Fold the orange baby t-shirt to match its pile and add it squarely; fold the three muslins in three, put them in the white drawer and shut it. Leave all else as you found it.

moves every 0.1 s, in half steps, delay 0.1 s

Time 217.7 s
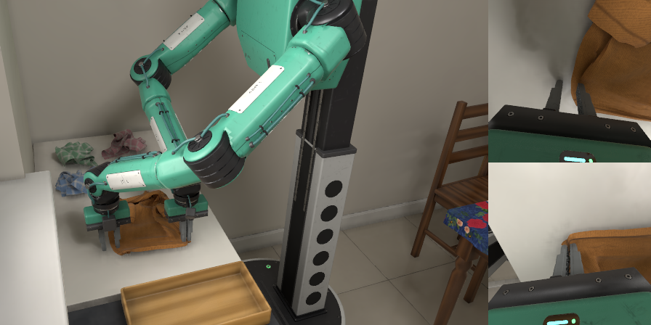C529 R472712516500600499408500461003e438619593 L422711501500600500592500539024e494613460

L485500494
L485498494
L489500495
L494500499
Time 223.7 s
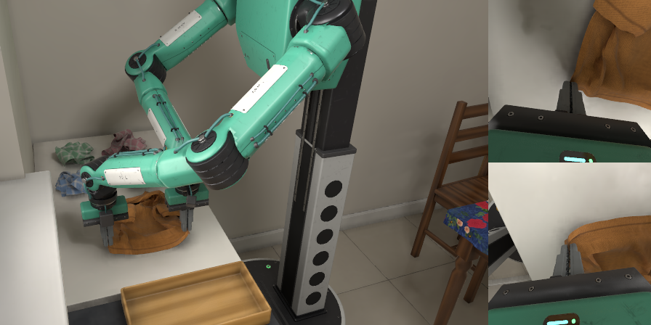C529 R472703518500600499408499461003e434616595 L422703497500600500592500539001e497611455

R495444522e472470513 L492442519
R493444523 L491444521
R493444529 L491444525
R492446531 L491444529e477476503
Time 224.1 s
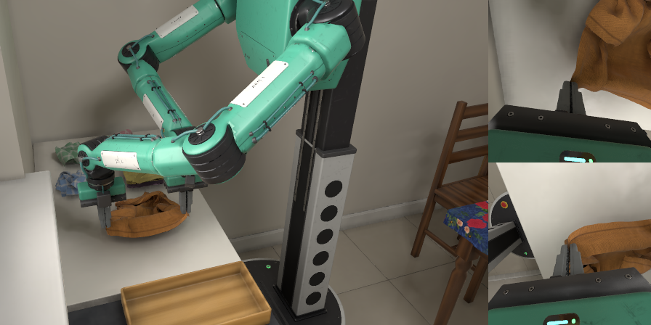C529 R471691522500600500408500461003e428610599 L420691501500600500592500539001e495606453

R492446533 L490446533
R490446535 L488444535
R488448537 L488446535
R490448537 L488446537
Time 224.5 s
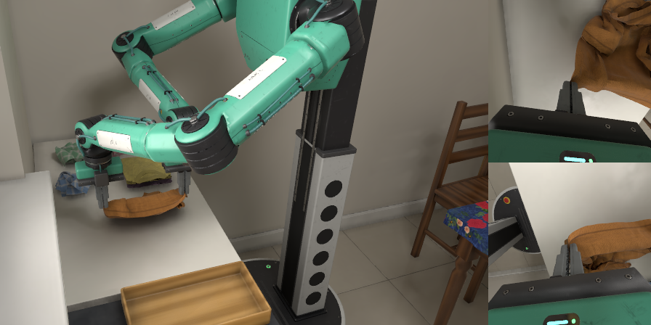C529 R469679529500600500408500461003e423605605 L418679508500600500592500539001e491602454

R490448537 L488448537
R489448539e476464531 L488446537
R489448539 L488446537
R490448537 L488448535
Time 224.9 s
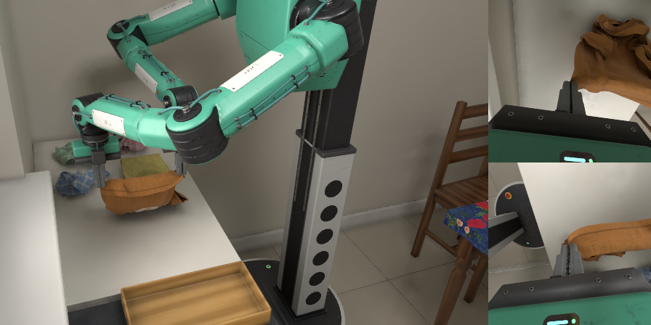C529 R466668537500600500408500461003e418598612 L415669515500600500592500539001e487598456

R488450535 L488448535
R488450535 L488450535
R488450535 L488448535e473476521
R488450537 L488448535e471472523
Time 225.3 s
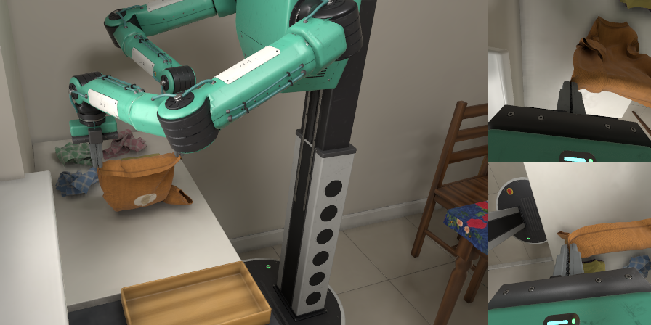C529 R464658544500600500408500461003e414592619 L412658523500600500592500539001e482594460

R488450537 L488448535
R490450537 L488450537
R488452537 L488452537
R487452539 L488450537
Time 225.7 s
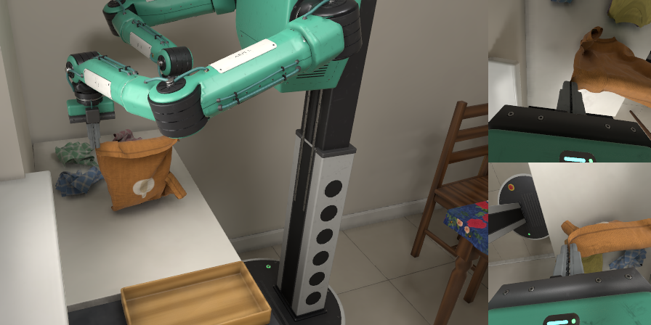C529 R461647552500600500408500461003e411585628 L409647530500600500592500539001e477589464

R487452539 L488452537
R488452537 L487452539
R487452539 L485452539
R487452539 L488452537
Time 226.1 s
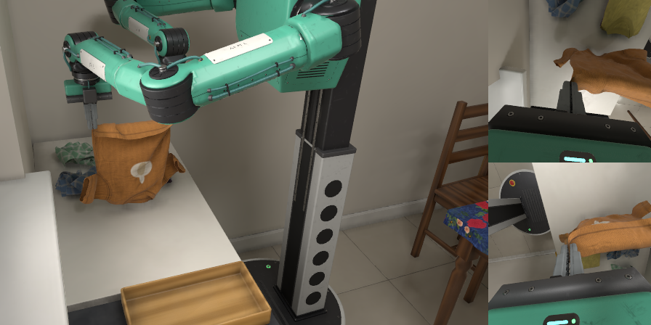C529 R458637560500600500408500461003e410578637 L406638538500600500592500539001e472584470

R487454539 L487450539
R486454537 L487454539
R490462531 L488462531
R493472523 L493472521
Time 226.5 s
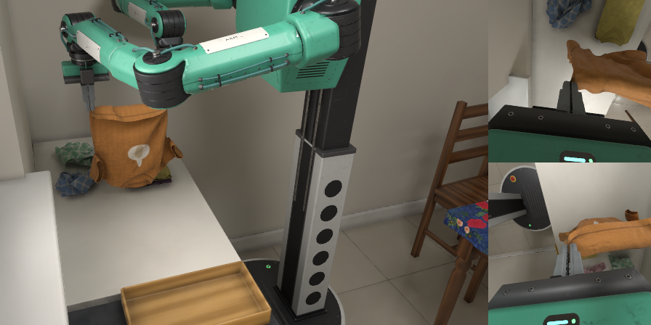C529 R454628568500600500408500461003e410572647 L403628547501600500592499539001e467580477

R499486512 L499484510
L502494502
hold
hold
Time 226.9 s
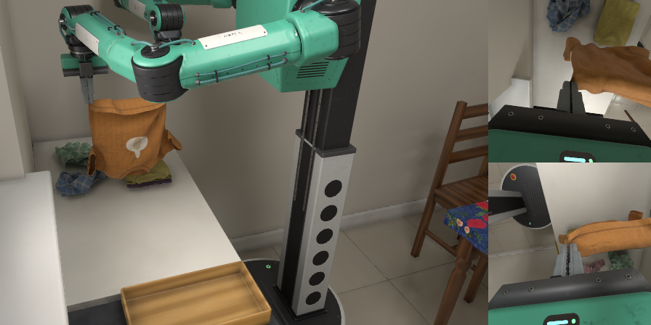C529 R454626570500600500408500461003e410570651 L402625549500600500592500539001e465578480

hold
hold
R504498498
R504498496 L504498498
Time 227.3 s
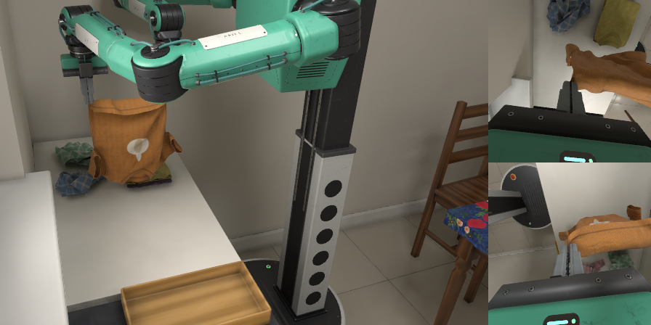C529 R453626570500600500408500461003e410570651 L402626549500600500592500539001e465578480

hold
hold
hold
hold
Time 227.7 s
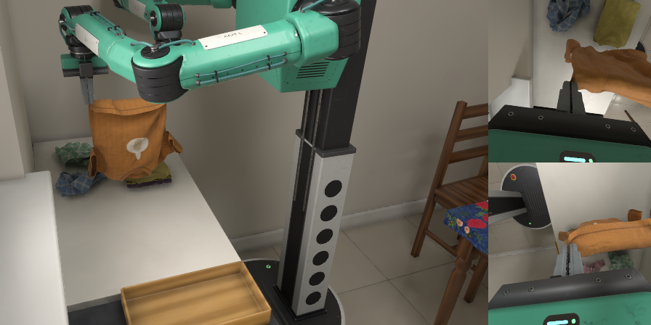C529 R454626570500600500408500461003e410570651 L402626549500600500592500539001e465578480

hold
hold
hold
hold
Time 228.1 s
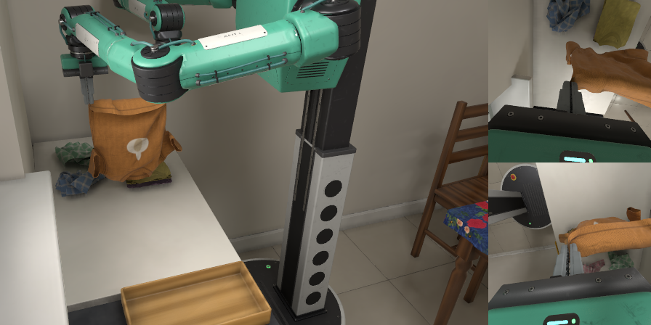C529 R454626570500600500408500461003e410570651 L402626549500600500592500539001e465578480

hold
hold
hold
hold
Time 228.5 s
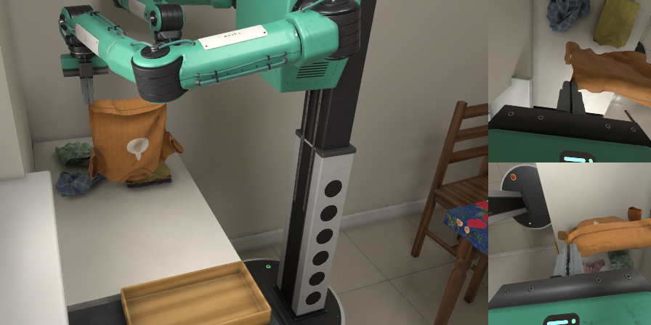C529 R454626570500600500408500461003e410570651 L402626549500600500592500539001e465578480

hold
hold
hold
hold
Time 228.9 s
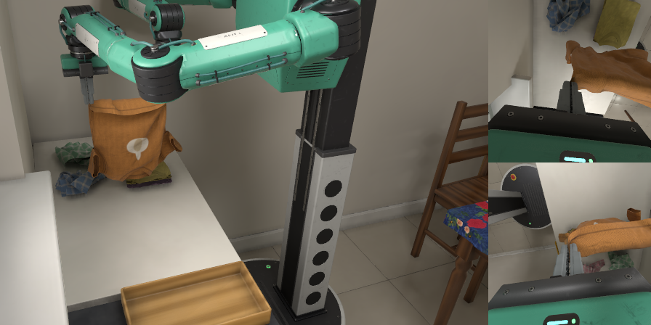C529 R454626570500600500408500461003e410570651 L402626549500600500592500539001e465578480

hold
hold
hold
hold
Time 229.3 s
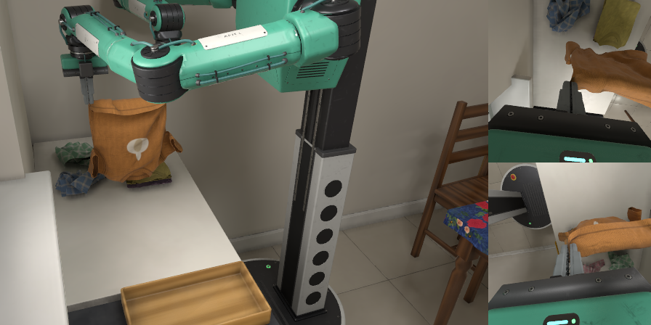C529 R454626570500600500408500461003e410570651 L402626549500600500592500539001e465578480

hold
hold
hold
hold
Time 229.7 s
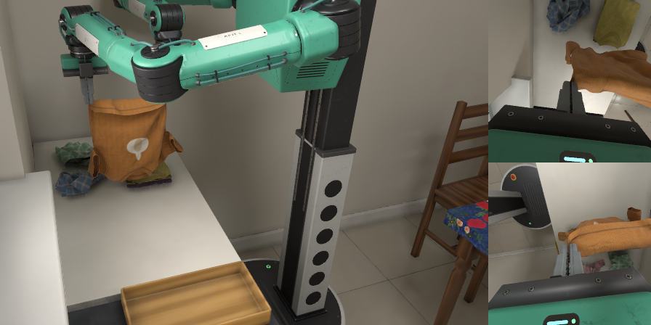C529 R454626570500600500408500461003e410570651 L402626549500600500592500539001e465578480

hold
hold
hold
hold
hold
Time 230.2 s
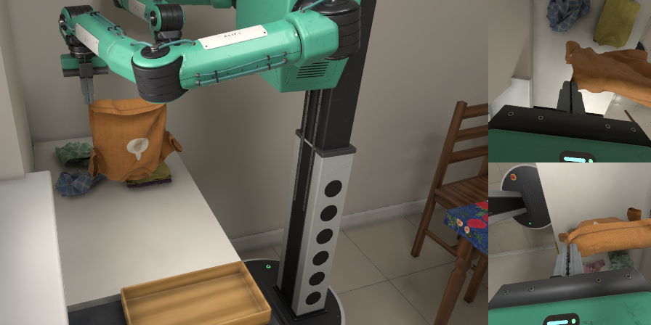C529 R454626570500600500408500461003e410570651 L402626549500600500592500539001e465578480

hold
hold
R502506504 L500506502
R499516510 L495514507
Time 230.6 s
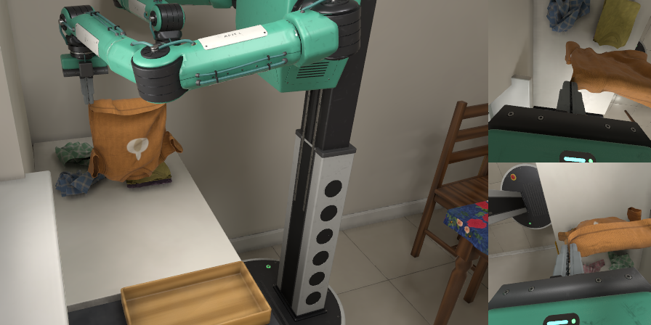C529 R454626570500600500408500461003e410570651 L402626549500600500592500539001e465578480

R494526515e505504525 L488522513
R491532521e507508527 L484526516e491502529
R491534523 L484530518
R493534523500502502500 L484528516500500502500
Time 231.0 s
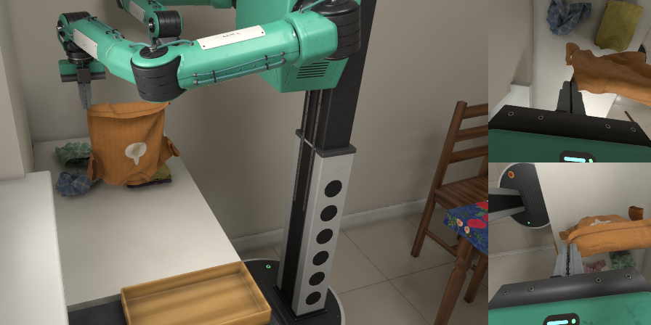C529 R452632574500600500408500461003e411571655 L399631552501600500592499539001e464579484

R494528517 L488524513
R497520512 L491516509
R500510504 L496508504
R502502500
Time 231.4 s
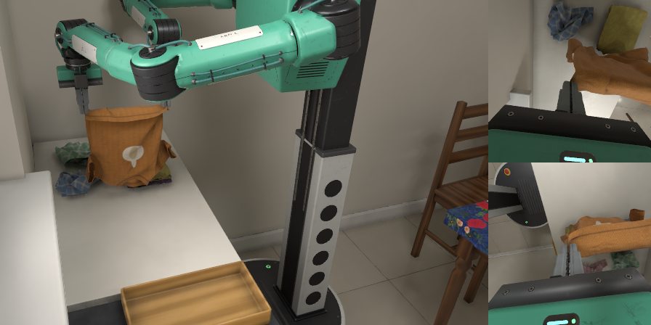C529 R450637578500600500408500462003e413574661 L396636554500600500592500539001e463581488

hold
hold
hold
hold
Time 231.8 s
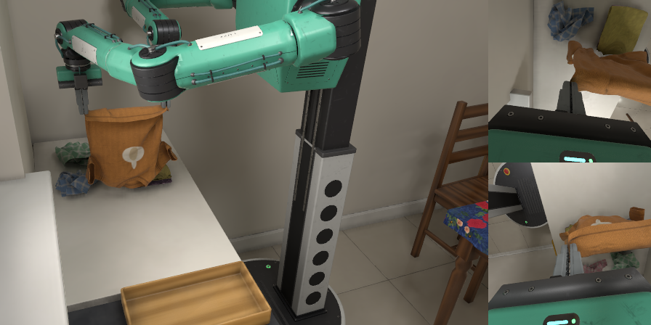C529 R450638578499600500408499462003e413574661 L396636554500600500592500539001e463581489

R507504493 L507502493
R510508485 L510508485
R515516476 L513516475
R516520470 L516520470
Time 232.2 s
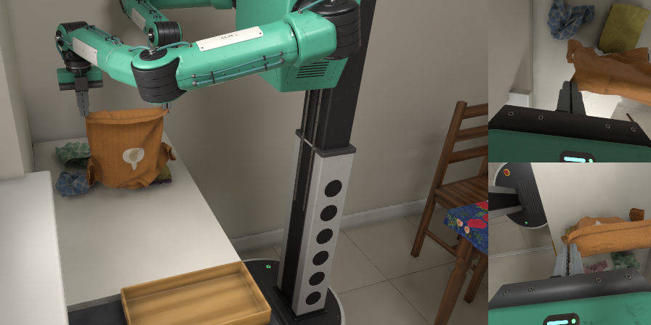C529 R451639576499600500408499462003e413575659 L397637553500600500592500539001e463582487

R518522468 L516522466
R518522468500500498500 L518520468
R520522468 L518520468
R520522468 L518520470
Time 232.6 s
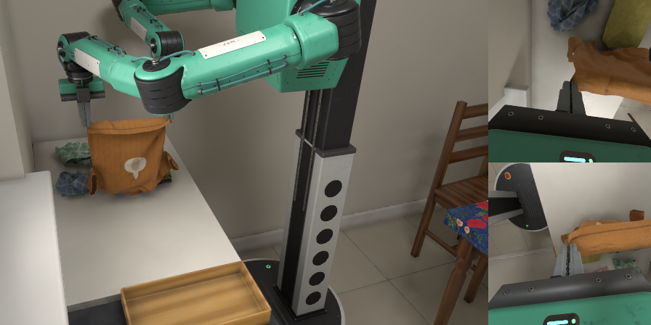C529 R454644569500600500408500461003e412579651 L400642546500600500592500539001e466585481

R518522466 L518522468
R518522466 L518522466
R520522468 L518520466
R520522470 L518520468
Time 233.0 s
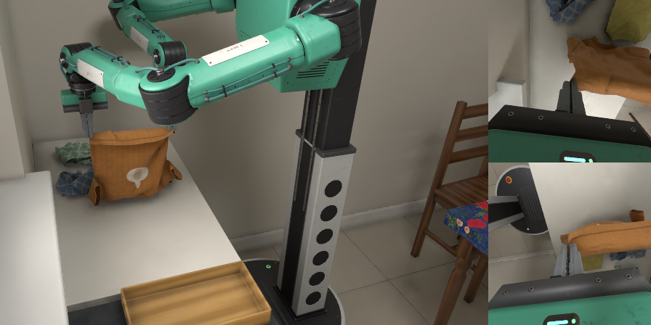C529 R457649562501600500408501461003e412584642 L403647539500600500592500539001e470588475

R520522470 L520520470
R520522470 L520522468e515506476
R518520468 L520522468
R518520468 L518520468
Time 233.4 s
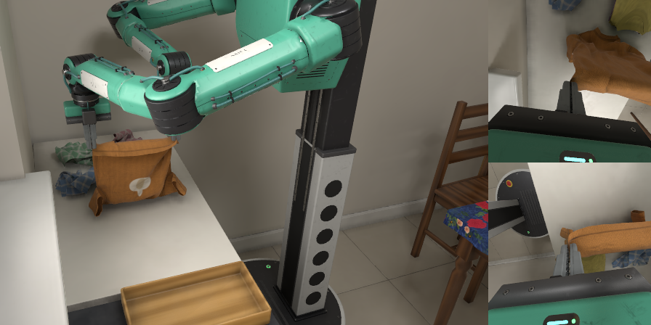C529 R460654556500600500408501461003e412589634 L406652532500600500592500539001e474590469

R520522468e505510458 L518520470
R522522468e507512459 L520522468
R520520468 L520522468
R519520472 L520520470
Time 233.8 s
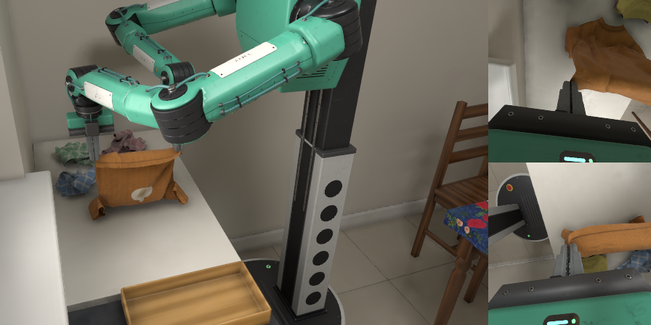C529 R464659549500600501408501461003e413592626 L410657526500600500592500539001e478592464

R517516478 L515516476
R514512484 L512512483
hold
R504500498 L504500498
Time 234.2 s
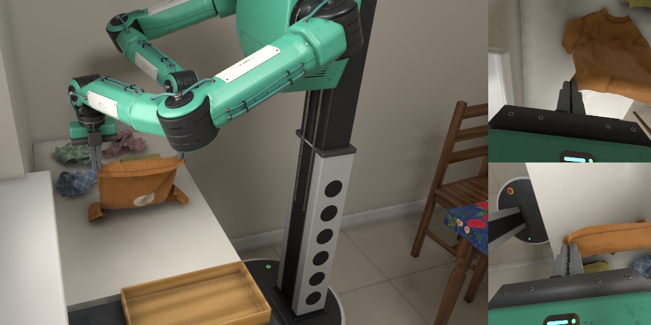C529 R467662544500600500408501462003e415595620 L412661521500600500592500539001e482593460

hold
hold
hold
hold
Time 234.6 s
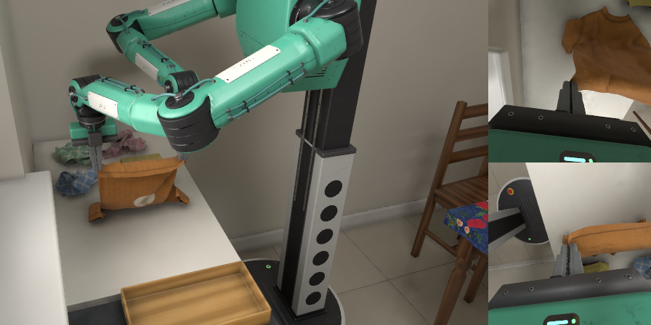C529 R467662544500600500408501462003e415596619 L413661521500600500592500539001e482594459

hold
R500500502 L500498502
hold
R502498502
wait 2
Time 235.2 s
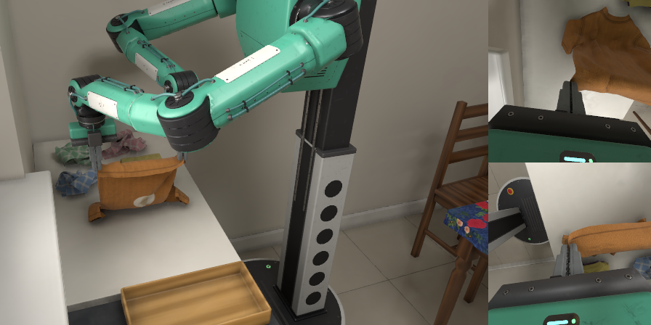C529 R466662544500600500408501462003e415595620 L412661521500600500592500539001e482594460

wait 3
R505504495 L505504495
R508510487 L508510487
R512518479 L510516479
R515522474 L513522473
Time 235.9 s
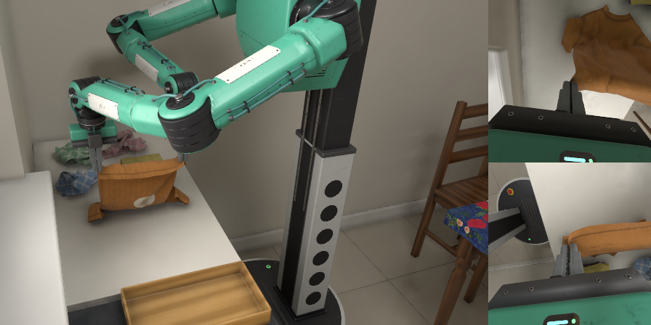C529 R467664543501600500408501462003e416596618 L413662520500600500592500539001e483594459

R516524470 L514526469
R515524472 L514526469
R515526472 L513524471
R515526474 L513524471
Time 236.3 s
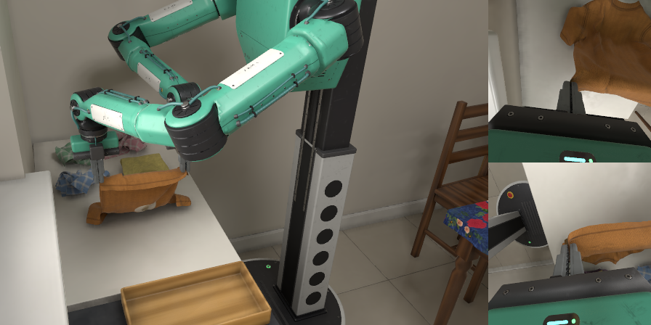C529 R469669537500600501408501462003e419600612 L415667514500600500592500539001e486596455

R515524474 L513526473
R515524472 L513526471
R515526472500498502500 L513526473e513504489
R515526474 L513526473
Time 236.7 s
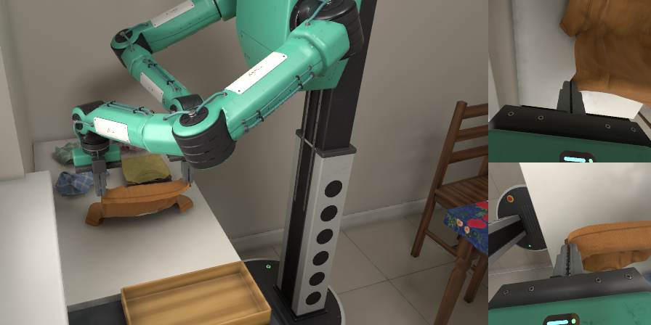C529 R472675531500600501408501462003e422604606 L418673507500600500592500539001e491598452

R513526475 L513528473
R513526475 L513528473
R513526475 L513526475
R515526474 L513526475
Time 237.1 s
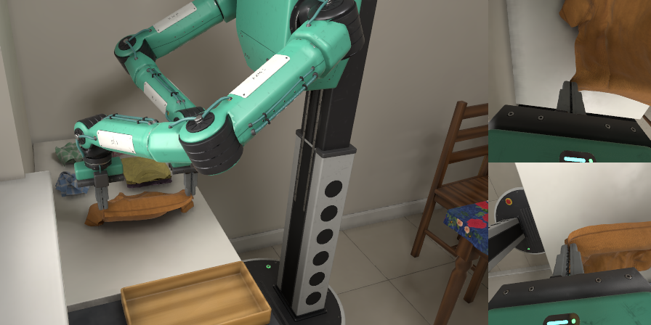C529 R474680525500600501408500461003e426607600 L420679501500600500592500539001e494600450

R515526476 L513526475
R515526476 L513528475
R513528475 L513528475
R513528475 L513528475
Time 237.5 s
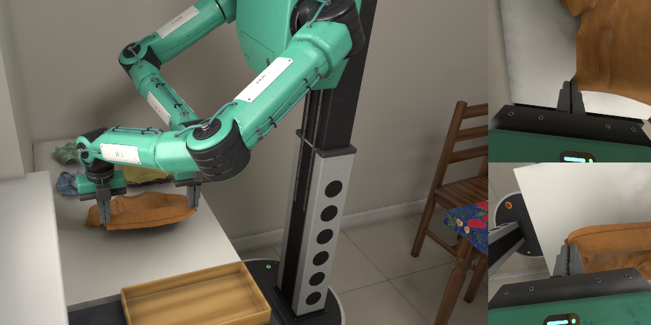C529 R477687519500600501408500461003e430611595 L423685496500600500592500539001e498602448

R513528477 L511528475
R513528477e519510476 L511530477
R513528477e521510476 L513530477
R511528477e523512478 L513530477
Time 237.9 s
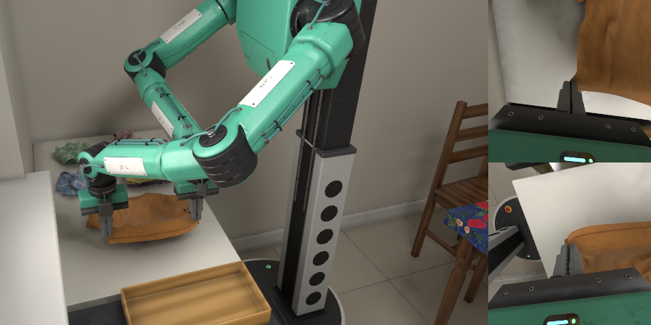C529 R480693513500600501408500461003e435614590 L425692490500600500592500539001e501604447

R512530479e524514481 L511530477
R512530479 L511530477
R513528477 L510530479
R513528477 L513530477
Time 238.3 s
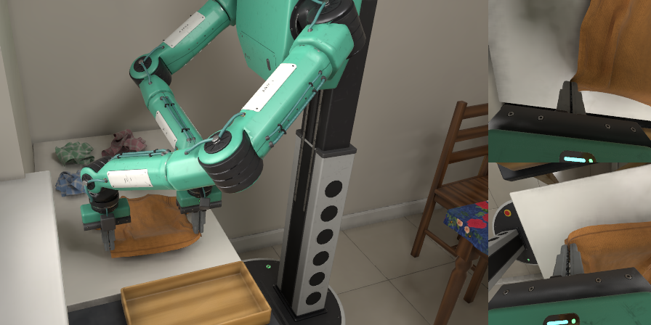C529 R482700508500600501408500461003e440616585 L427699485500600500592500539001e503606446

R515528478 L511528477
R513528477 L511526475
R513524475 L511524475e504504500
R513524475 L511524475
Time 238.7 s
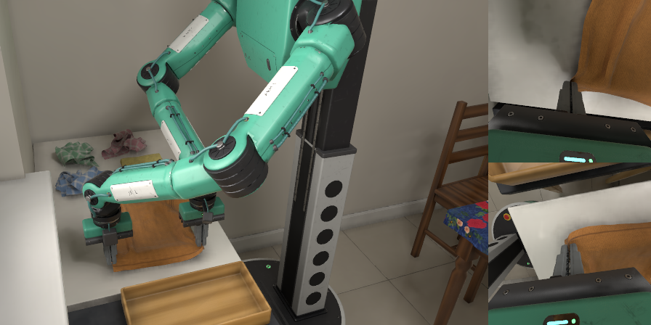C529 R484706503500600501408500461003e446619580 L429705479500600500592500539001e506609446

R513518477498500500500 L509518477
R510512485 L508512483
R507504493 L503504490
hold
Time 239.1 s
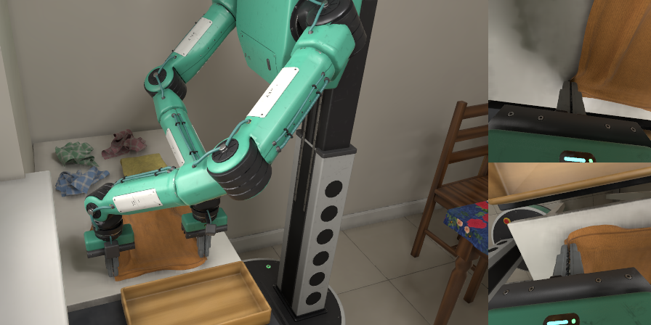C529 R486711498500600501408500461003e452621576 L431710474500600500592500539001e507609445

hold
hold
hold
hold
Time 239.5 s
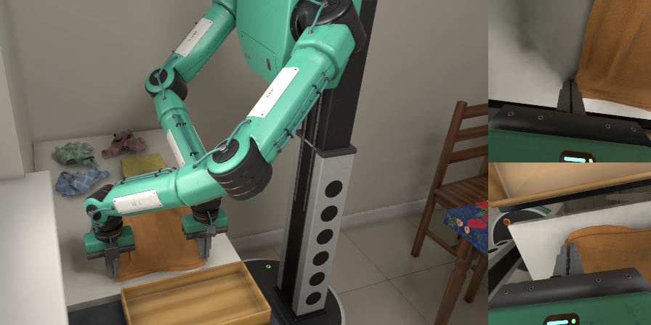C529 R486711498500600500408500461003e453621576 L431710474500600500592500539001e508610445

hold
L500496504
hold
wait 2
R502498504500502500523
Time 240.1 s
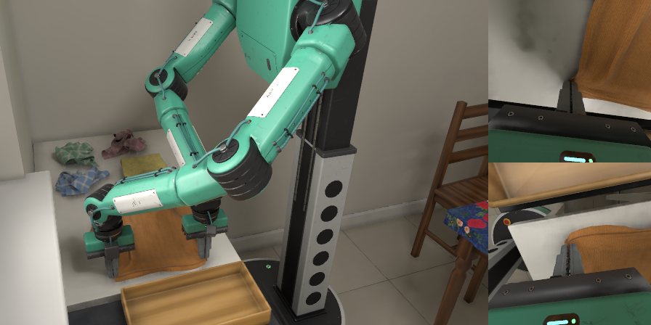C529 R486711497500600500408500461003e453621576 L431710474500600500592500539001e507609445

R504496504
hold
L502498502
R504496504
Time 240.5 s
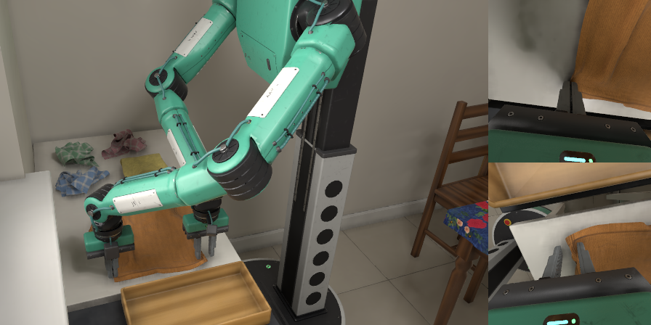C529 R487711498500600500408500461026e452621576 L431710474500600500592500539001e507609445

R507494505
R509494505
R509494505
R511494505
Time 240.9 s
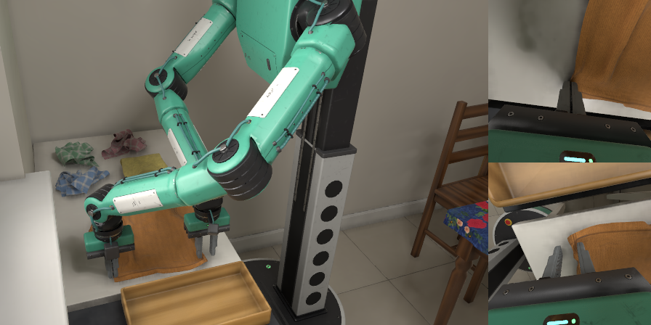C529 R488710498500600500408500461026e452621576 L431710474500600500592500539001e507609445

R509490507
R505478509
R499462510
R497456512e471478505
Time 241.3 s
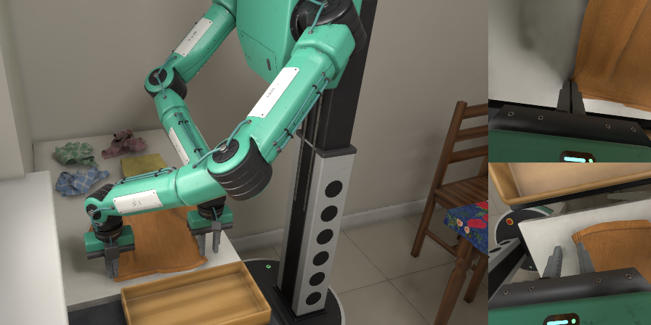C529 R490708499500600500408500461026e451621577 L431710474500600500592500539001e508609445

R496454514
R497454512
R497458512
R499474508
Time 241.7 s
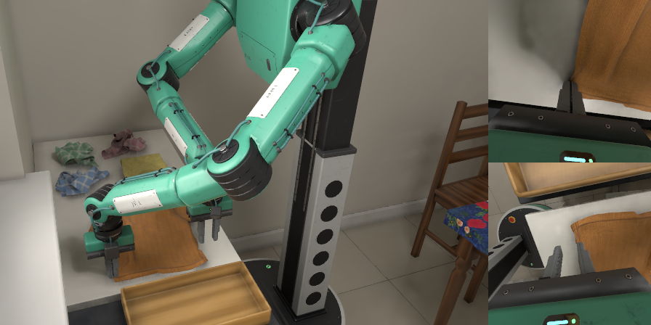C529 R489698501500600500408500461026e446617578 L431710474500600500592500539001e508610445

R502490504
hold
hold
R492488515
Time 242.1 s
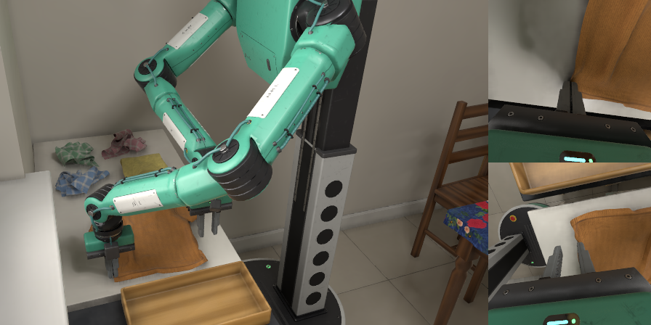C529 R488695502500600500408500461026e444616579 L431710474500600500592500539001e508610445

R482474530
R471460545
R463454556
R457452561
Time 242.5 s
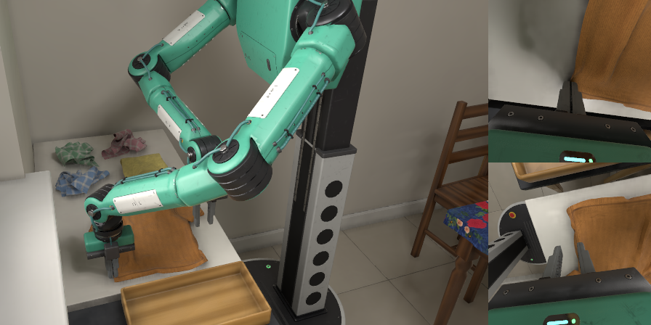C529 R484689508500600500408500461026e439614584 L431710474500600500592500539001e508610445

R457454559500500498503e447468556
R455458559
R453462559
R451468559
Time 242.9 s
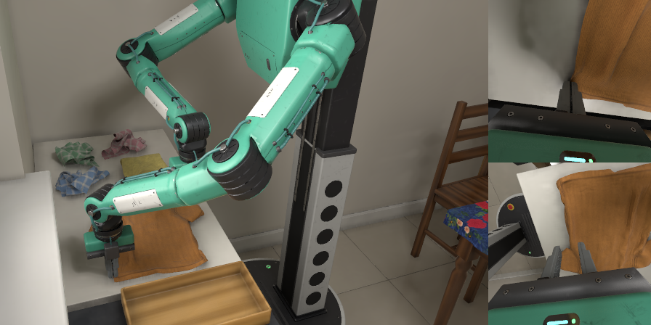C529 R474680520500600500408500461029e428608596 L431710474500600500592500539001e508609445

R449472558
R447476558
R445478558
R443480558e472468569
